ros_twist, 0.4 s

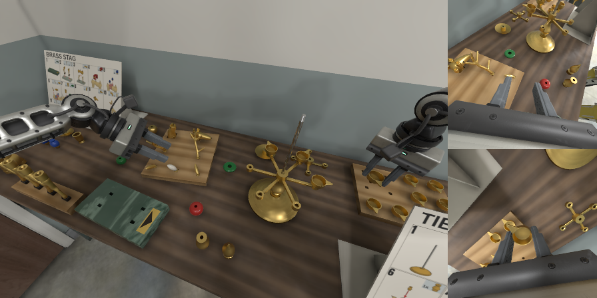R 458 -339 142, 1 -1 -100, 64 76 0, 33. L 453 226 158, 14 -74 -66, -98 -19 0, 42. Base. Head 8 45. Camera 120 11 527, 70 10 -71, 14 -99 0

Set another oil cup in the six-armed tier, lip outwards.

right_twist: {linear: {x: -0.136, y: 0.206, z: 0.106}, angular: {x: 0.00, y: 0.00, z: 0.42}}
right_gripper: {position: 0.000}
left_twist: {linear: {x: 0.000, y: 0.000, z: 0.000}, angular: {x: 0.00, y: 0.00, z: 0.00}}
left_gripper: {position: 0.042}
cmd_vel: {linear: {x: 0.000, y: 0.000}, angular: {z: 0.000}}
head: {pan: 0.00, tilt: 0.00}
